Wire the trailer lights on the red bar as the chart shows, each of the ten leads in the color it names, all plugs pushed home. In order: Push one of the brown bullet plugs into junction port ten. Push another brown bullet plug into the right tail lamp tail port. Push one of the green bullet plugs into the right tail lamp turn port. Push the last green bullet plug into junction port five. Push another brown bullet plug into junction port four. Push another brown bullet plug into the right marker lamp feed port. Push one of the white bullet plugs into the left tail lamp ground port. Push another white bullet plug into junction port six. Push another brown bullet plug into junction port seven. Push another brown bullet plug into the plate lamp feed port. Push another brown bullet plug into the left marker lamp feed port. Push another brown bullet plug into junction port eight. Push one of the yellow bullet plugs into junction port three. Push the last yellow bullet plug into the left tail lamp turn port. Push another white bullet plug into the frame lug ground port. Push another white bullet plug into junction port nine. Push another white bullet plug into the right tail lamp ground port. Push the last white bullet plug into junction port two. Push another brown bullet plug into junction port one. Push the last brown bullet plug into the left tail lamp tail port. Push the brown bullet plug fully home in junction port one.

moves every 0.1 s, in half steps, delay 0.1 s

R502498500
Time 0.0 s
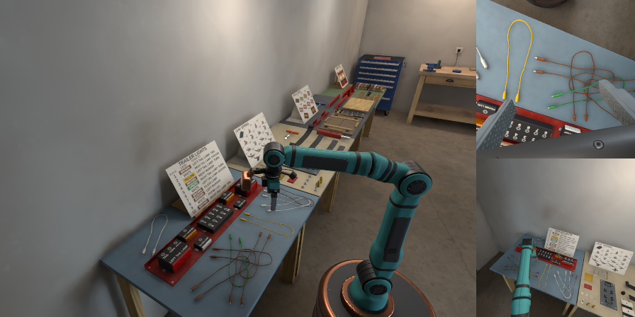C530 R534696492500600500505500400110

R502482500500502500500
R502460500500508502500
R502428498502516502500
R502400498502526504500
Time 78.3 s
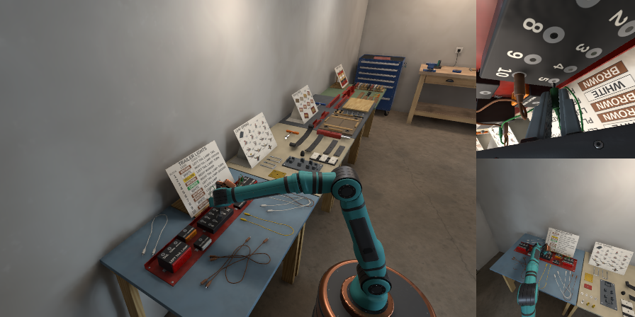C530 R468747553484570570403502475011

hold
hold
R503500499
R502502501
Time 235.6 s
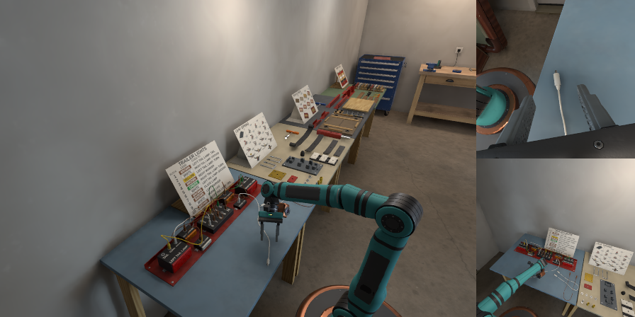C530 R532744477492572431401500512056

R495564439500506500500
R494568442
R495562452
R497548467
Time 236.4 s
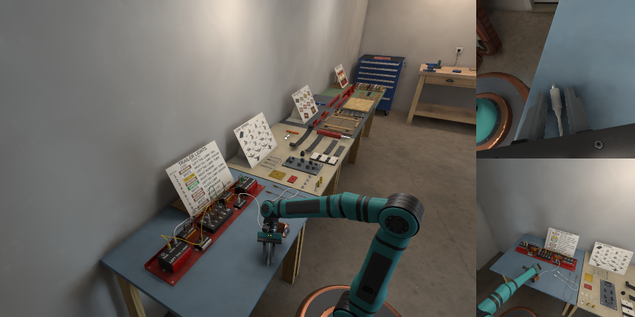C530 R531761464490572431401500515024

hold
R502498499500502500476
hold
R504498498500500500500
hold
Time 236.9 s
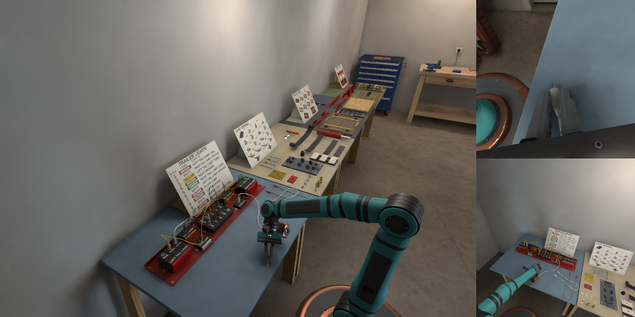C530 R531761464489572431401500516011

R502498499
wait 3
R502500499
hold
hold
R501480502
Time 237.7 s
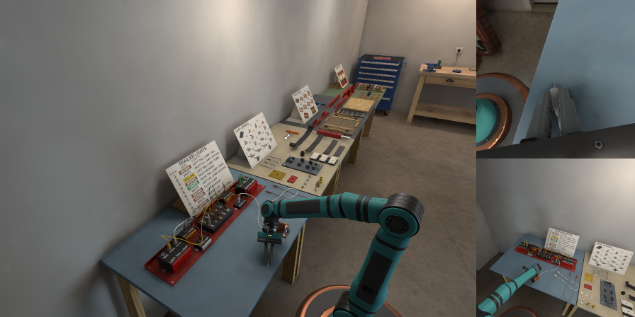C530 R531761464490572431401500515011

R502456506503500501500
R499426513515496509500
R495410524529492516500
R482406543547486520500
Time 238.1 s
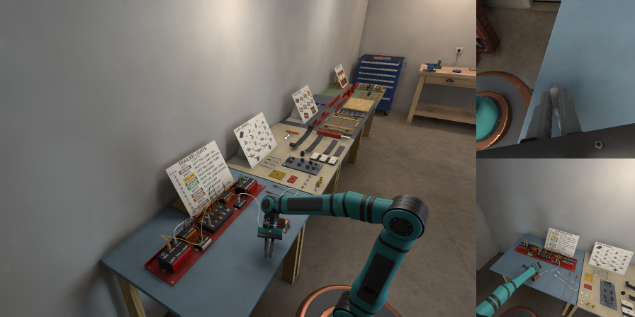C530 R531753466489575435401497514011

R469412563559482524500
R452430582566474523500
R442448596567468521500
R433468608562462517500
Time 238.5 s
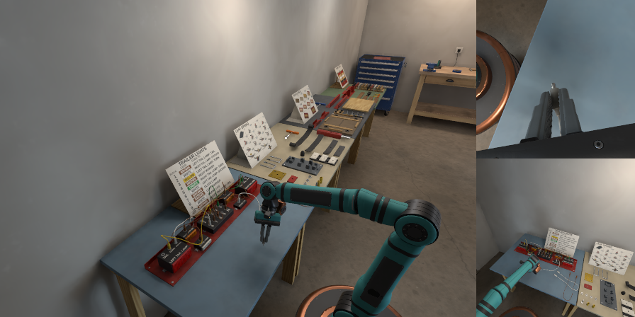C530 R524739477484591462402481497011

R428478612555458513500
R425484615548454514500
R424486618542450517500
R424486618539450520500
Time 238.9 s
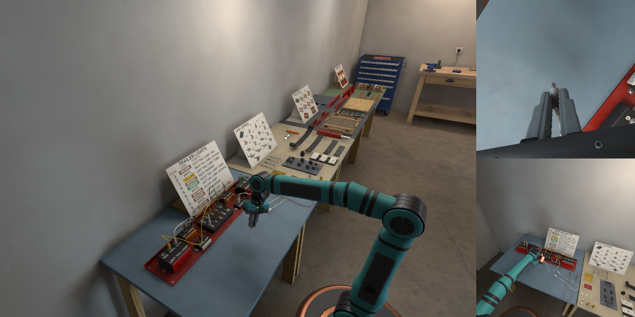C530 R512735497482598489409479465011

R425486617540452528500
R426490613545456533500
R428498608551460538500
R427514599557466540500
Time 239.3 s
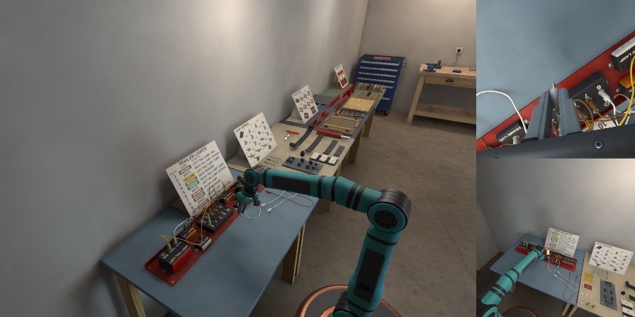C530 R498733518468594505427479435011

R429530590560472542500
R434552570560480538500
R441564552553486531500
R446560538540492520500
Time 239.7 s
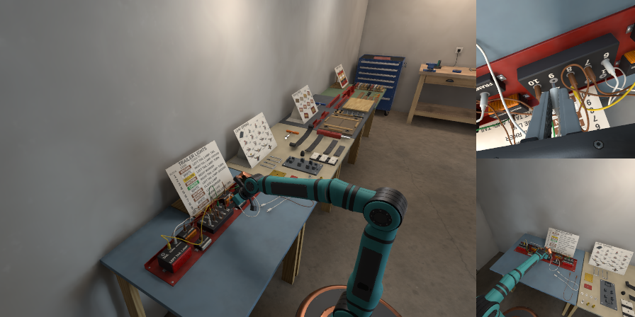C530 R485739533445578529443490418011

R450548530523494511500
R457528526512498505500
R466516520
R481502512
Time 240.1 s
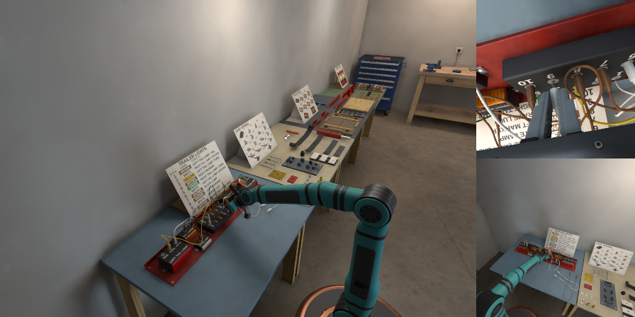C530 R476747539439570538446498416011

hold
hold
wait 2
R502500499502498499500
R502502499503496497500
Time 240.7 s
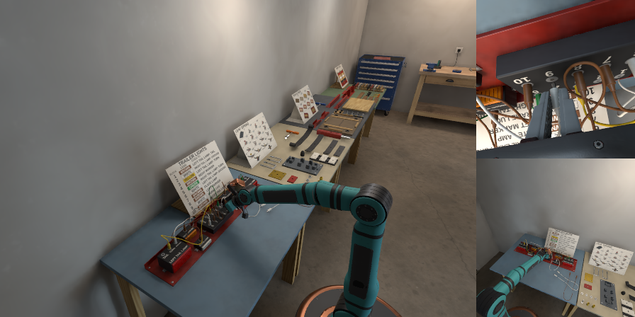C530 R474747540439569538446499416011

R502506499
R502506499
R501510497
R501512497
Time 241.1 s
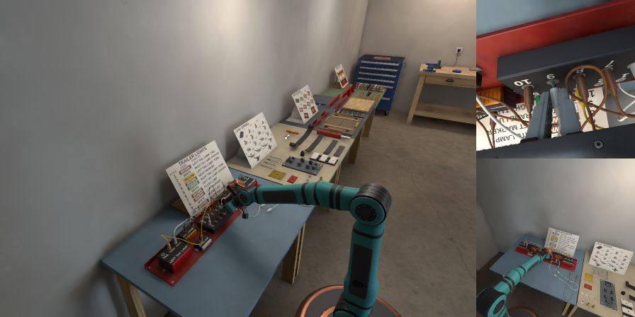C530 R474748540439570538448500415011

R501516497
R501520497
R501520497
R501522497
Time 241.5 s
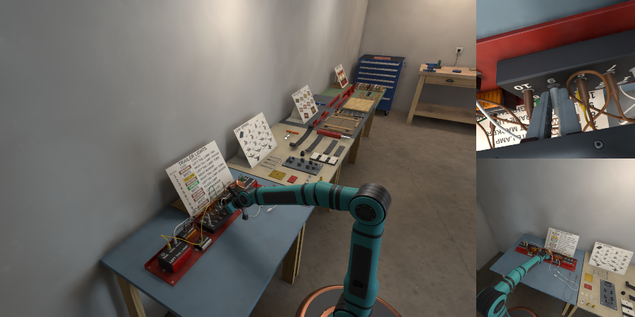C530 R474750540438569538448501415011

hold
hold
R501506497
R501498497
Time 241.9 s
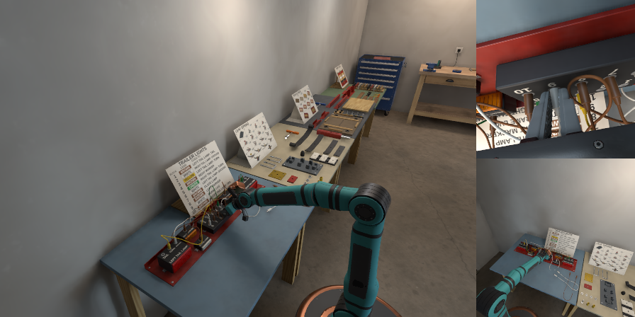C530 R474751540438568539447501415011

R503496497
hold
hold
R503496497500500500510
R503496497500500500509
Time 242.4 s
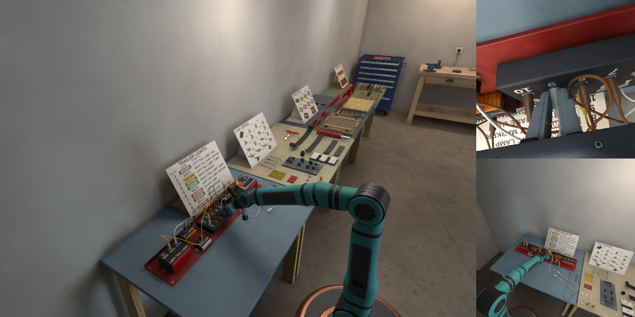C530 R474751540439570538448501415011

hold
hold
R504494499
R512480492
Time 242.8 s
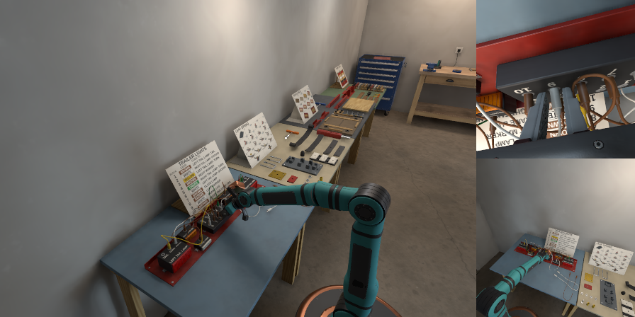C530 R474751540439570538448501415020

R523462486498500501500
R540440479494502500500
R554426477485506498500
R568424482465516494500
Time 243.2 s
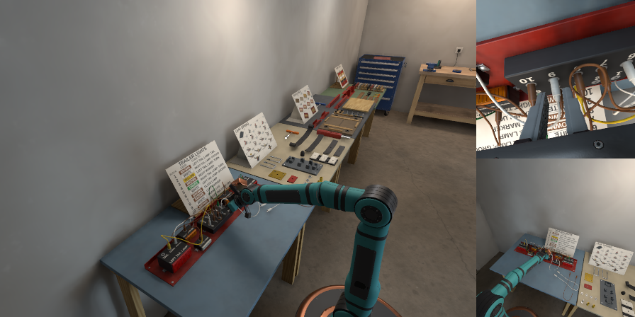C530 R479744538439571537447498415020

R576430490446526486500
R584446505434536478500
R587462516433544474500
R591476528437550471500
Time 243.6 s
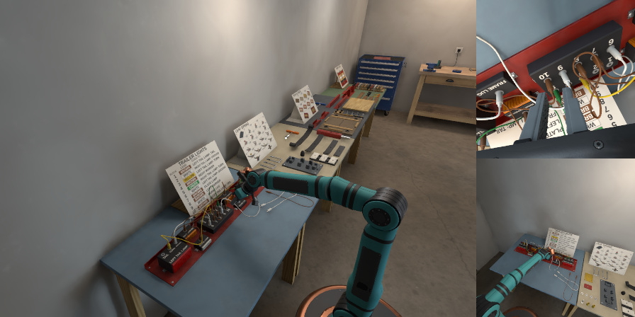C530 R492733537450584521433478429020

R592486535441556472500
R592494540449564474500
R592498543452570478503
R594498545457572486500
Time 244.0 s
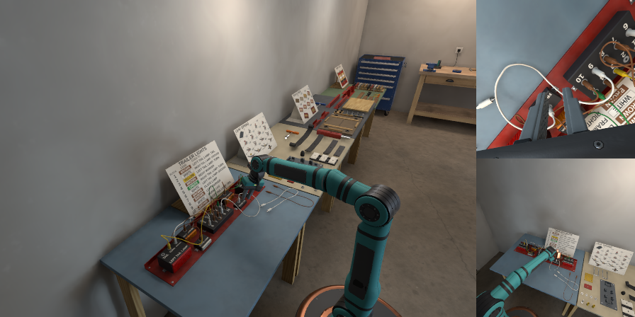C530 R508731543468595503410471466021

R595500545458572493500
R594504545456572500500
R590508544453570505500
R587514545446564510500
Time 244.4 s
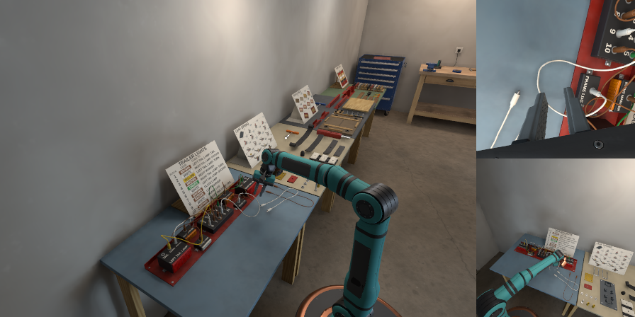C530 R524731551470595491405472516023

R585520543442558512500
R580526539439550511500
R574530534438542510500
R564532529444532507500
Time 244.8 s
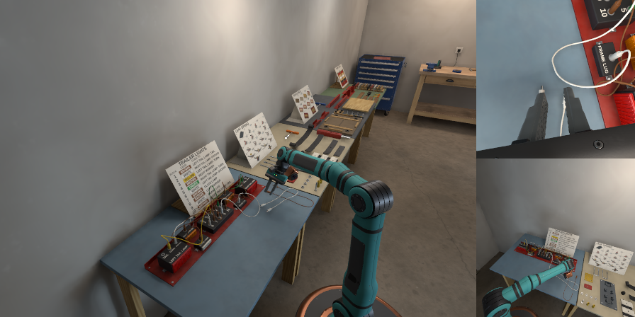C530 R539735559457585471420479557023

R555532525453524503500
R546528520463516500500
R537524514472510499500
R525514508483506498500
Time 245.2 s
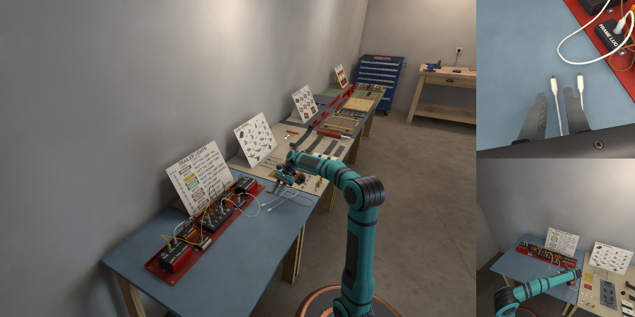C530 R548741563449574455430496572023

hold
hold
hold
hold
R490514490
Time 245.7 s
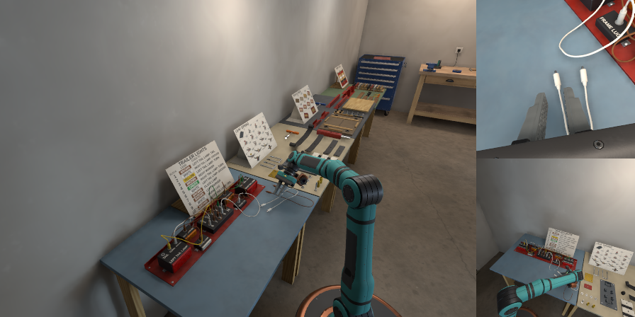C530 R550743564449572452432500573023

R478532477
R464552465
R458562459
R462566461
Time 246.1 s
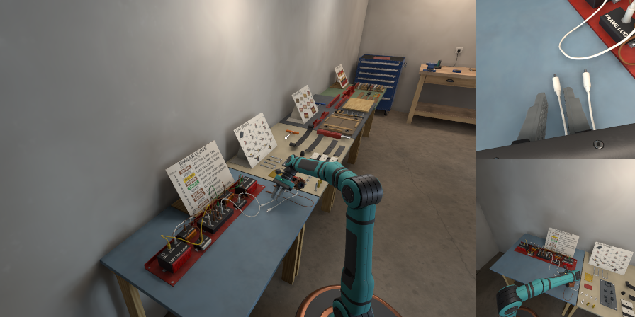C530 R546749560449572452432500573023

R468562467
R478548477
R486534483
R496518491
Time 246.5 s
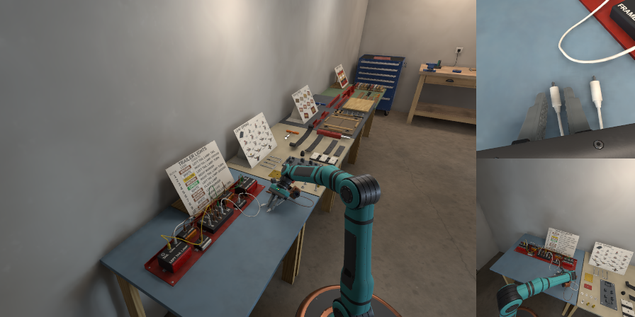C530 R540760555449572452432500573023

R498506495
hold
R501500498501500498477
hold
hold
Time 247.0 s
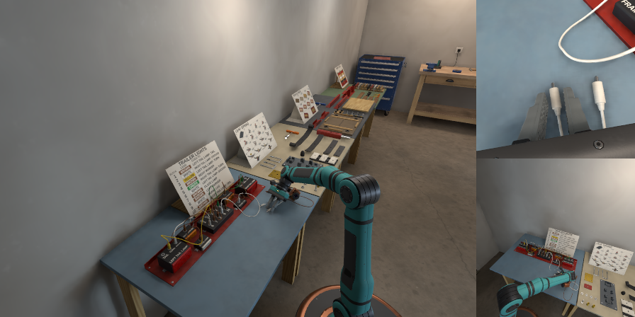C530 R540761555449572452432500573013

hold
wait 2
R503478499
R504454502502498501500
R506426506520490501500
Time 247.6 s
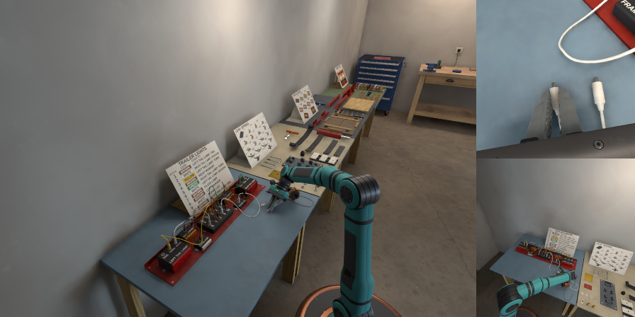C530 R540760555450572452432500573011

R508412511538482502500
R503406520556472500500
R497406534567464495500
R489414550569454491500
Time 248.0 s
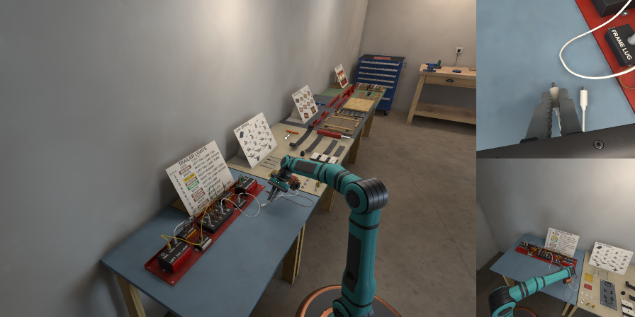C530 R540745557454582465423484562011

R483424564569446487500
R476442576562440487500
R470454585556434489500
R465464591550428495500
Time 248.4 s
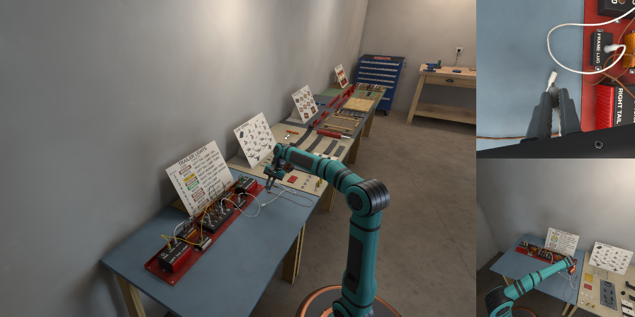C530 R537733569469594488407472523011

R464472594544426500500
R463478594543426509500
R462480594547428515500
R461486593552432523500
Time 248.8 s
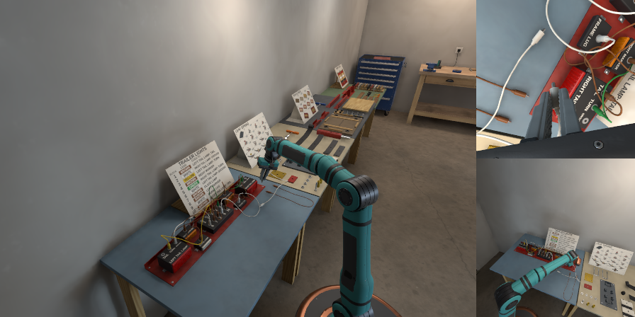C530 R530728586471596501408472472011

R459494589558436528500
R455510584563444530500
R453526575568452529500
R450546557566462526500
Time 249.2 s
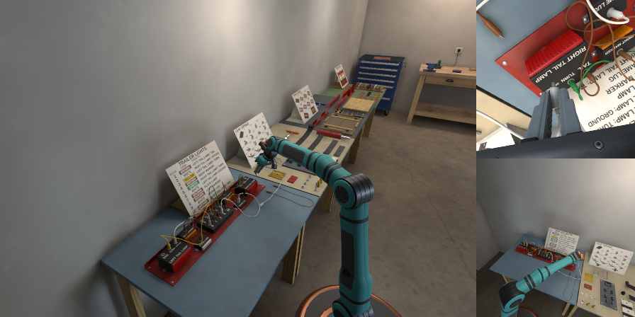C530 R522728602453586519431477431011

R453556542561470521500
R454554535545482514500
R454546531528490508500
R457530526513496503500
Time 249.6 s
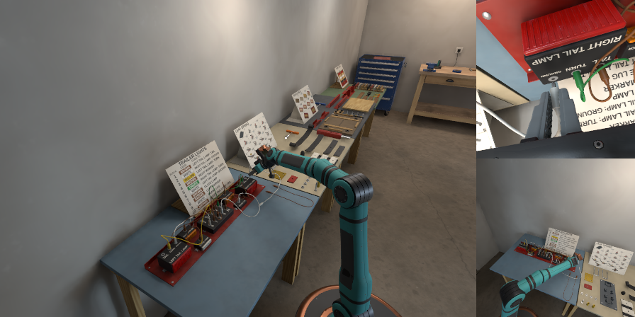C530 R513737610439571536446497416011

R466514520
R483500512
R493498504
hold
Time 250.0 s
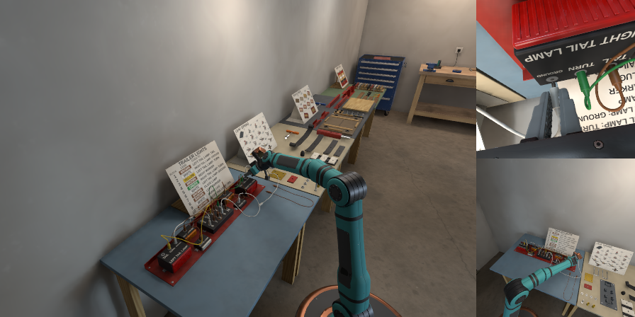C530 R507740614439569538447500415011

hold
R501496497
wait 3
R503494497
hold
hold
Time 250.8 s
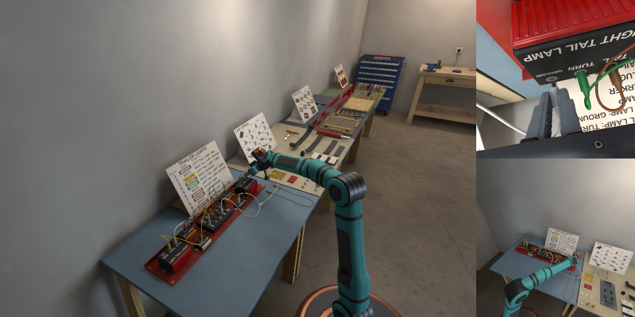C530 R507740613439569538447500415011

hold
hold
R500500500
R500502500502498499500
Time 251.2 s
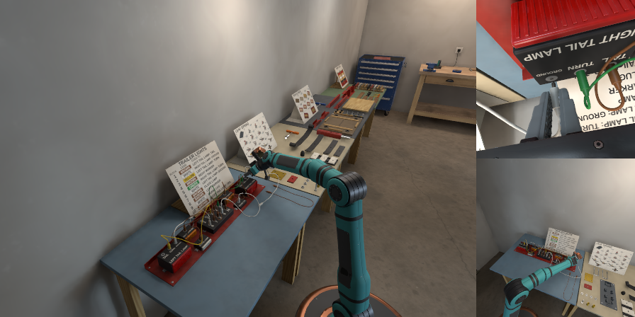C530 R507740613439569538447500415011

R500506500
R502508499
R504510499
R504512499
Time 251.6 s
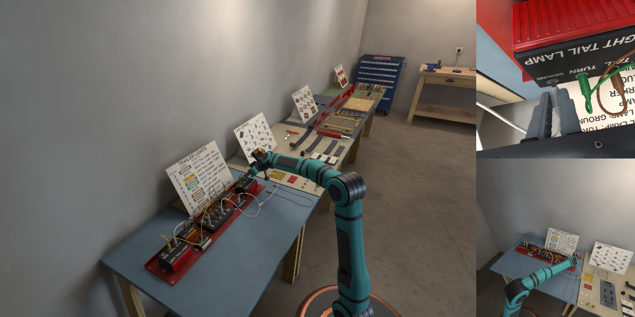C530 R507741614439569538448501415011

R501516497
R501518497
R501520497
R501522497
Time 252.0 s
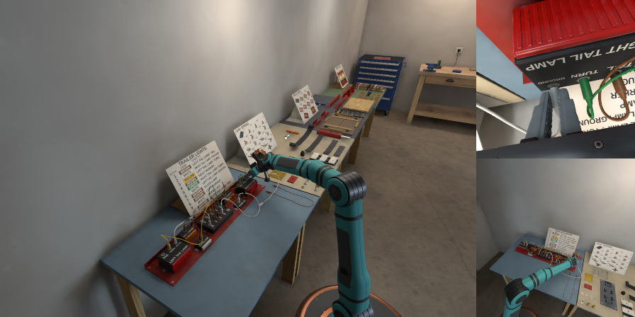C530 R507743614438568538448501415011

hold
R501512497
R501504497
R501498497
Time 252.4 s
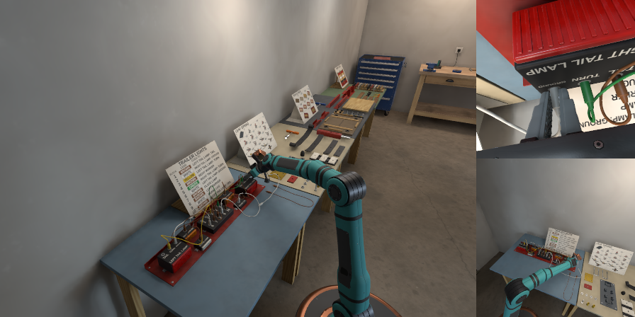C530 R507744614438568539448501415011

R501496497
hold
hold
R501496498500500500510
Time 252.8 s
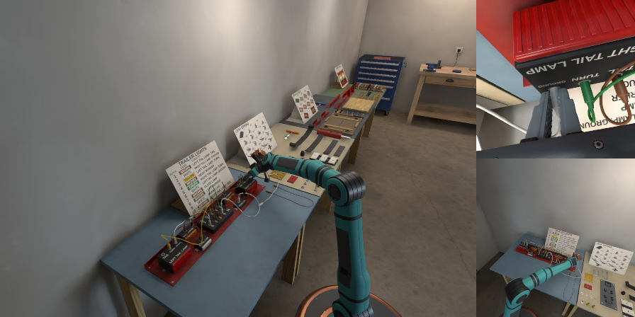C530 R507744614439569538448501415011

R501496497500500500509
hold
hold
R505492496
R514478491
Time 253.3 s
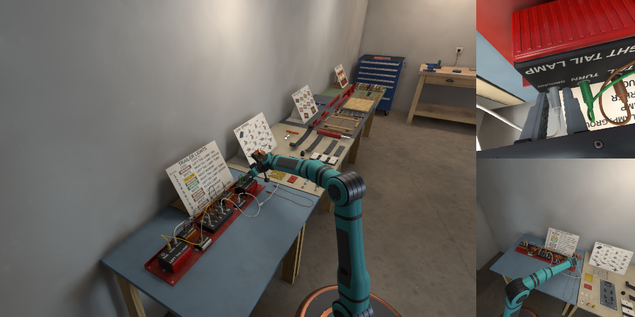C530 R507744614439569538448500415020

R526458484498502501500
R540438473491506505500
R550426466478512509500
R556428458457524515500
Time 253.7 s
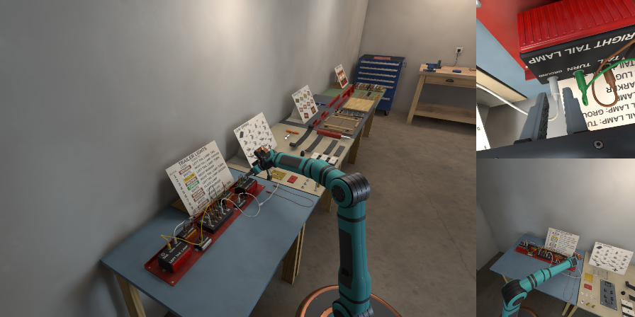C530 R512737611438570537446497416020

R555438453437534520500
R551452450424542519500
R550464449420546517508
R548478445417546514500
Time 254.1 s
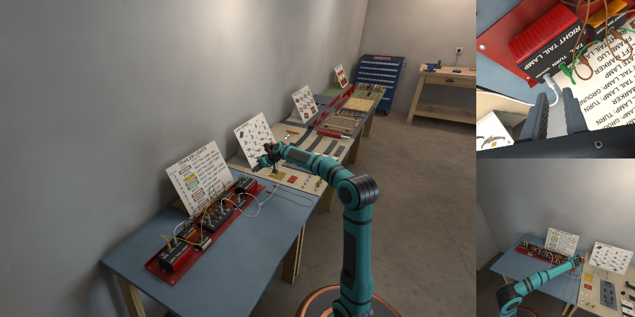C530 R521726603436574523433462437020

R545486444417548511514
R541496444416548506500
R539502446416548501507
R539512447418548496500
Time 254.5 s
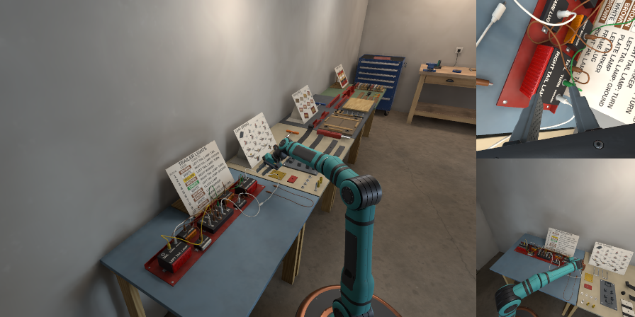C530 R529725593435576504424437486043

R538518446418548492508
R538526447418548487500
R537532450419548483505
R534540453422546479500
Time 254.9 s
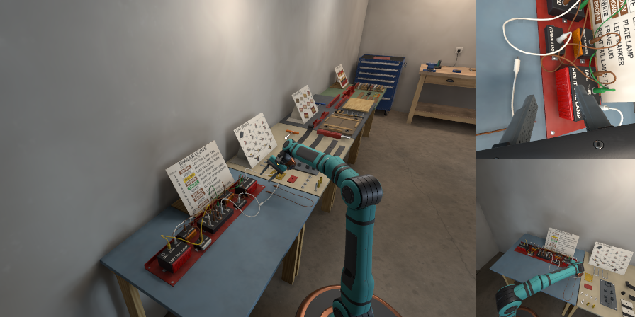C530 R535728584437576484425447539056

R532546456426542477500
R529548460435536477500
R525548466445530479500
R521542472459524482500
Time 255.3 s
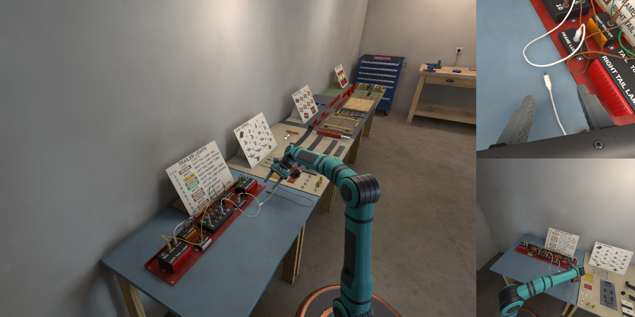C530 R541736577441574467435481574056

R517534478471518485500
R511520485482510492500
hold
hold
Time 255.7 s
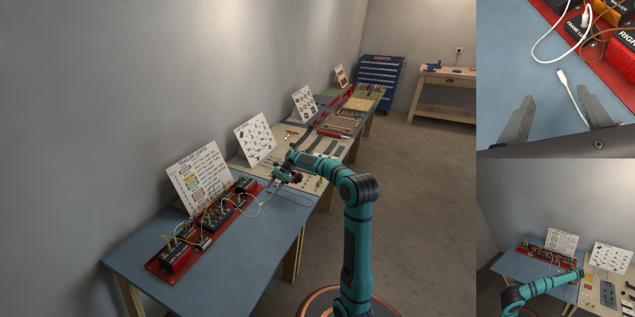C530 R543742573443572461443500582056

hold
hold
R489508494500494500488
R476520489500488500475
R461536485500480500500
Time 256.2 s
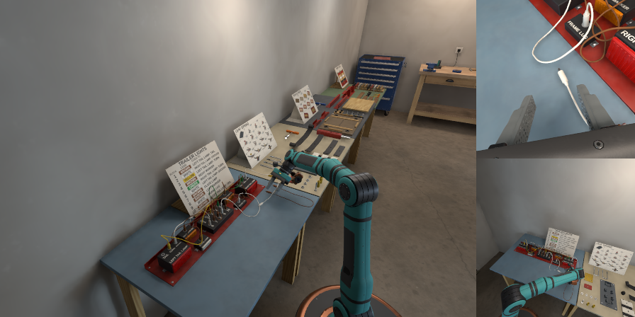C530 R542743573444572459442500581045

R455546482500474500490
R452552481502470501500
R454554480502470501500
R460550481500478500500
